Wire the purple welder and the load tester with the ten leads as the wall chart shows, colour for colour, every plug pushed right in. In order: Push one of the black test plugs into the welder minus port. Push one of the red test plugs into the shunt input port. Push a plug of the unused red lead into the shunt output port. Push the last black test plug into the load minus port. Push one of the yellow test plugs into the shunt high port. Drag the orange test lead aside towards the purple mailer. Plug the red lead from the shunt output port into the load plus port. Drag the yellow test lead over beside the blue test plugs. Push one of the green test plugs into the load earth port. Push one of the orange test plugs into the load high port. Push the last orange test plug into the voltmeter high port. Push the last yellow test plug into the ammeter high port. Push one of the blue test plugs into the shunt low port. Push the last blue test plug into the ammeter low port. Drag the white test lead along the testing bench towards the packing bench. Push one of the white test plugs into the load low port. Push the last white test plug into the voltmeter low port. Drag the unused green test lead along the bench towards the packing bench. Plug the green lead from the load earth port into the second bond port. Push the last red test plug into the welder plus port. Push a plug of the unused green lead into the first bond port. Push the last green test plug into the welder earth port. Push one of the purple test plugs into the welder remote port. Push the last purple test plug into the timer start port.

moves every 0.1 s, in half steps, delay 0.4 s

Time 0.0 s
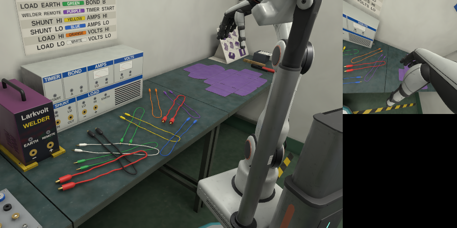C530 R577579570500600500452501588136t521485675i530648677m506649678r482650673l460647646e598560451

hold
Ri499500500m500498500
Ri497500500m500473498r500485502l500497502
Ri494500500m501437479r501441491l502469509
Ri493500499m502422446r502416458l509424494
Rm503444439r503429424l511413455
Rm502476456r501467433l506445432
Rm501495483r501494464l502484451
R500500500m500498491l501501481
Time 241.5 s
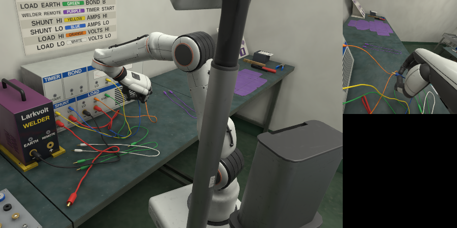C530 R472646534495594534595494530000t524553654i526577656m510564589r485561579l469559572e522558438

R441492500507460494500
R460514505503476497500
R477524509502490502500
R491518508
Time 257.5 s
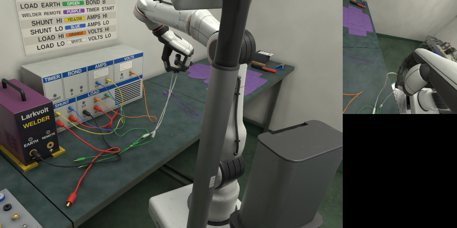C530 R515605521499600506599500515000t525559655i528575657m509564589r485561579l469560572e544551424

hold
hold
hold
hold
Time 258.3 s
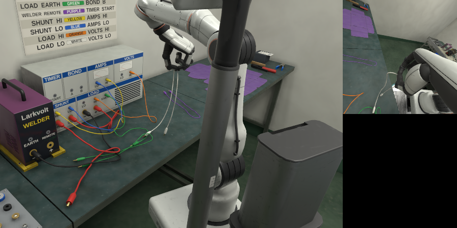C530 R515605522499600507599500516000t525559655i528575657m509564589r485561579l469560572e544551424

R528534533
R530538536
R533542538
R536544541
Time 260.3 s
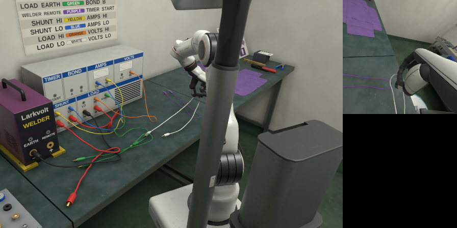C530 R552657568499600506599500516000t525559655i528575657m509564589r485561579l469560572e541561457

R541548548
R538544545
R536538541
R535534539
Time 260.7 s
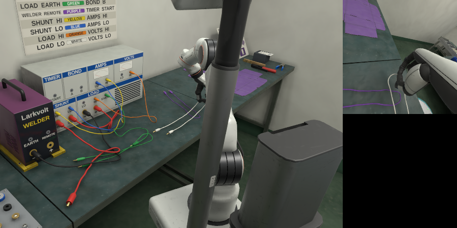C530 R561669580499600506599500516000t525559655i528575657m509564589r485561579l469560572e543568469

R530530534
R524524527
R516512515
hold
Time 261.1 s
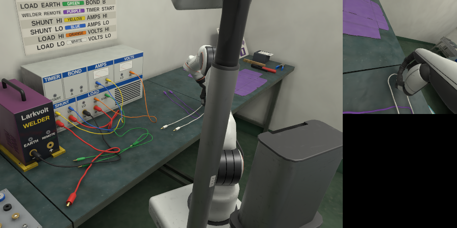C530 R569679590499600506599500516000t525559655i528575657m509564589r485561579l469560572e545577479

hold
hold
R500502498t501513492i501487492m500499502r500500501l501499501
Rt500502496i500497496m500498507r500499502l502497504
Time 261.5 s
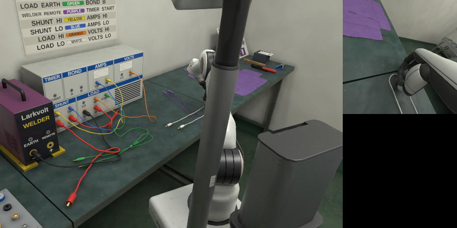C530 R574683596499600506599500516000t525559655i528575657m509564589r485561579l469560572e547583485

R500504498t500490501i499510499m500498514r500498507l501498506
Rt500485502i498514500m500500511r500497508l501498507
Rt499484503i497516502m499500509l500499505
R498496498t499486502i497511501r500500503
R498472498t500489501i498507501r500500503l500500502
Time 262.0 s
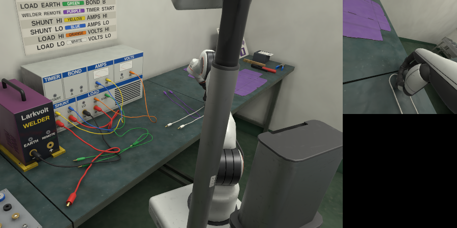C530 R574683596499600507599500516000t525558655i527575656m509563591r486561581l469558573e547583485

R497442497i499503500m500500501r500500503l501500502
R497416495498496502500t500501500i500497500r500500503l501500502
R492418491493488504500t500505500i500497500r500499503l501499503
R484444483488472509500t500506499i500499499
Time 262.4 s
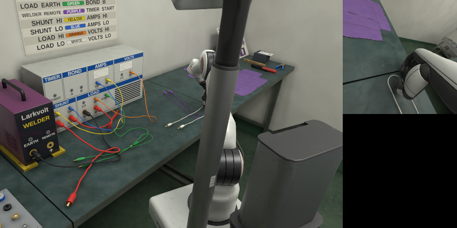C530 R574683596499600507599500516010t524545655i525590656m509562604r486558589l469556580e547583485

R471474471483456514500t501509497i501496497m500500498r500499499l501500499
R468490464481446516500t500499500i500499500m500500501r500500501l500500501
R466492464485442517500t500502499i501494499m500500499r500500499l500500499
R465492462489438517500t500506497i501490497m500500496r500501496l500501497
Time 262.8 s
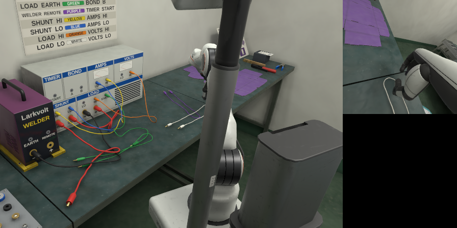C530 R573669595498600505598501520014t524541655i524592657m509562605r486558592l470556583e547578480

R465490462493440516500t500500501i500499501m500500501r500500501l501500501
R465486462499440513500t500501500i500499500m500500501r500500501l501500501
R464482465504442511500t499495502i499505502m500500503r500500503
R462476465508442510500m500501502r500500501l500500501
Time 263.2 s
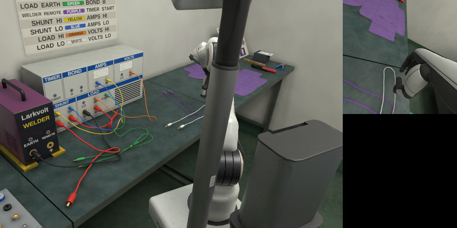C530 R566666588488599489583517554009t525545654i525590656m509561604r486557593l469555584e550571473

R459472464512444510500t500498501
R457474460512448510500i500500501
R451478455510450510500
R449490452506450511500
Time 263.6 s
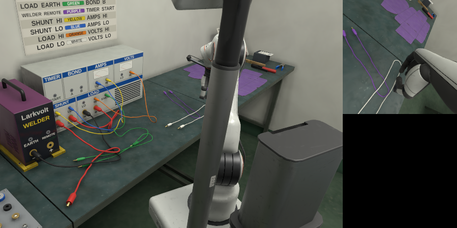C530 R558663580487597480549524584005t525547654i525587656m509561604r486557593l470555584e552564463

R447502446503450512500
R447514444499452513500
R447520444497452513500
R447524446498452517500
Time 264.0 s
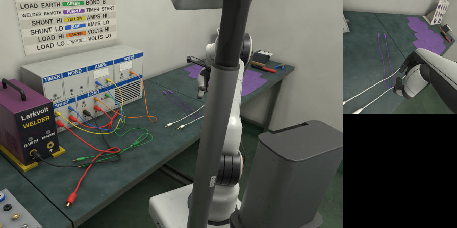C530 R548658572489598483509518598009t525545655i525589657m509562605r486557594l470555585e552558452

R445526446498450521500
R446526450501452522500
R448528456505456523500
R456532465507466521500
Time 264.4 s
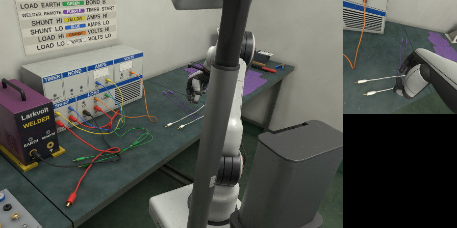C530 R537660560489597479471517594009t525545655i525588657m509562605r486557594l470555585e552556447

R463540471506474517500
R477540480503486512500
R487538486
R496520493
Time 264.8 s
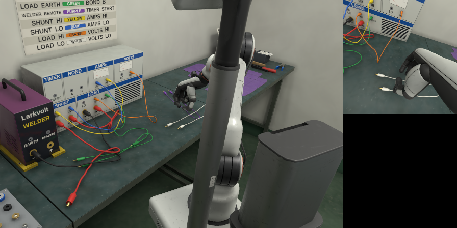C530 R525666550484596477438508578009t525545655i525588657m509562605r486557594l470555585e553557450

R499508496500500502500
hold
hold
hold
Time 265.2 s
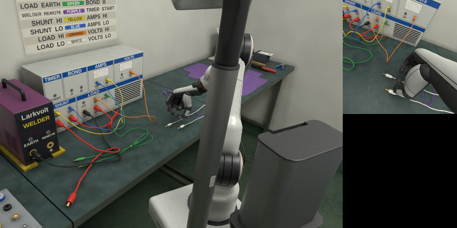C530 R519674546479595478428500569009t525545655i525588657m509562605r486557594l470555585e553559454

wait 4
R498498498
hold
hold
hold
R489508486500498500500
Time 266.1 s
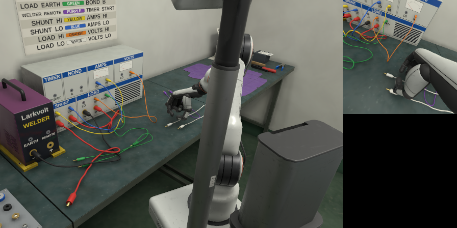C530 R518675545478595478428500569009t525545655i525588657m509562605r486557594l470555585e553559454

R476520474
R471524471500498500500
R474524473
R484522483
R496520493
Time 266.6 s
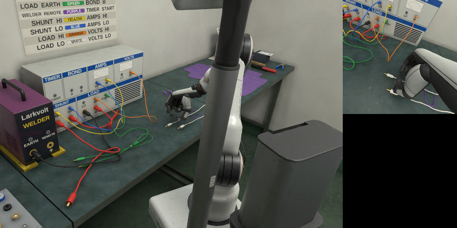C530 R517676545479595478428500569009t525545655i525588657m509562605r486557594l470555585e553559454

R500516498
R500510500
R500504500500500500500
R502502498
